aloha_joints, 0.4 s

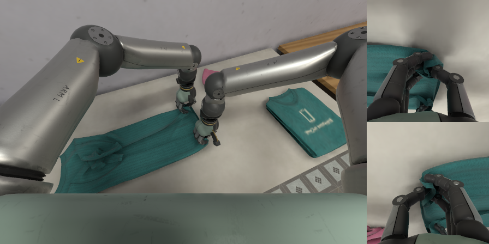R joints 94 24 -116 113 -66 -6 65, 426 -97 33, -1 1 -100, -38 93 1, 0, tips 0 -3 140, 23 2 142, 0 14 146, -23 2 142. L joints 94 -5 -124 61 -61 19 -88, 596 -15 31, -1 0 -100, 38 -93 -1, 0, tips 0 5 141, 23 -1 142, 0 -13 146, -23 -5 143. Torso joints 738. Base. Head 0 58. Camera 126 -2 650, 53 0 -85, 0 -100 0
[1.636, -0.083, -2.156, 1.067, -1.072, 0.331, -1.540, 0.00, 0.000, 0.005, 0.141, 0.023, -0.001, 0.142, 0.000, -0.013, 0.146, -0.023, -0.005, 0.143, 1.643, 0.420, -2.030, 1.979, -1.144, -0.104, 1.136, 0.00, 0.000, -0.003, 0.140, 0.023, 0.002, 0.142, 0.000, 0.014, 0.146, -0.023, 0.002, 0.142, 0.738, 0.000, 0.000, 0.000, -0.002, 1.011]

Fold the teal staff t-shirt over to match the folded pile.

[1.721, -0.004, -2.107, 1.204, -1.115, 0.327, -1.513, 0.00, 0.000, -0.011, 0.133, 0.023, 0.002, 0.141, 0.000, 0.001, 0.141, -0.023, 0.001, 0.141, 1.716, 0.396, -1.976, 2.038, -1.196, -0.031, 1.224, 0.00, 0.000, 0.010, 0.133, 0.023, 0.000, 0.141, 0.000, -0.002, 0.141, -0.023, -0.001, 0.141, 0.737, 0.000, 0.000, 0.000, -0.002, 1.010]
